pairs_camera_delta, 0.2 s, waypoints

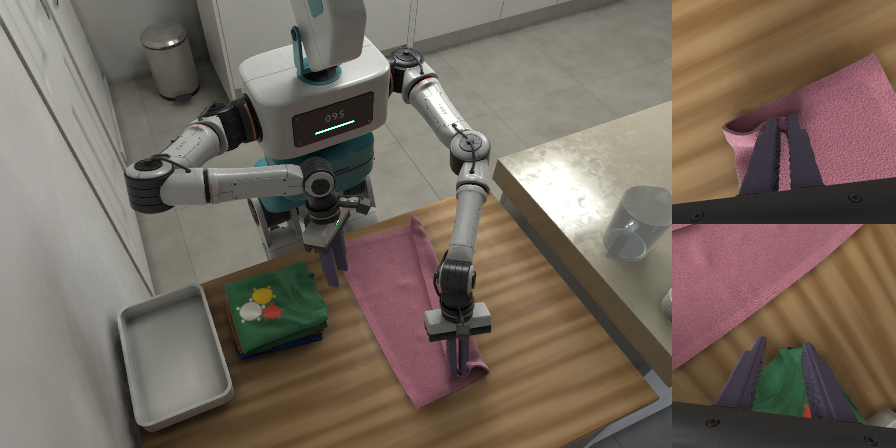R 4 108 1173, 15 76 63, -39 63 -67, 40. L 270 322 1185, 13 84 53, -99 16 -1, 10. Base. Camera 1952, -2 -63 -78

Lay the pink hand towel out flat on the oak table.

R: position x=+1 y=+0 z=+0 | L: position x=+3 y=+0 z=+1 rotation rx=+0.3 ry=-0.4 rz=+0.2 grip=-3 | base forward=+0 left=+0 turn_left=+0.0
